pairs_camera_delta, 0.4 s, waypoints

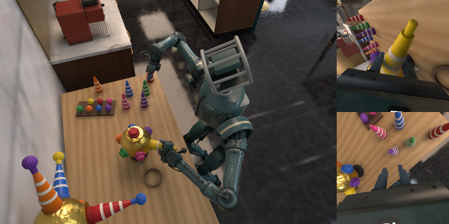R -114 -219 1470, -24 63 74, 29 -69 67, 29. L -42 194 1349, -37 -21 90, -12 98 18, 47. Base. Camera 1334, -1 -59 -81

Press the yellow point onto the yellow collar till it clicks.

R: position x=-3 y=+0 z=+2 rotation rx=-0.1 ry=+0.2 rz=-0.1 | L: position x=-10 y=-1 z=+0 rotation rx=-0.1 ry=-1.1 rz=+0.2 grip=-4 | base forward=+0 left=+0 turn_left=+0.0
